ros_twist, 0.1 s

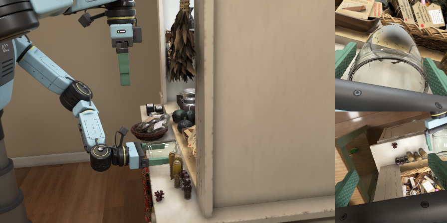R 445 -197 338, 0 0 -100, 0 100 0, 110. L 547 19 20, 99 13 -7, 12 -99 -1, 104. Camera 460 -959 485, 11 95 -31, 99 -12 -4

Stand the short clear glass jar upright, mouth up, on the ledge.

right_twist: {linear: {x: 0.000, y: 0.000, z: 0.000}, angular: {x: 0.00, y: 0.00, z: 0.00}}
right_gripper: {position: 0.110}
left_twist: {linear: {x: 0.009, y: 0.002, z: -0.005}, angular: {x: 0.00, y: 0.00, z: 0.00}}
left_gripper: {position: 0.104}
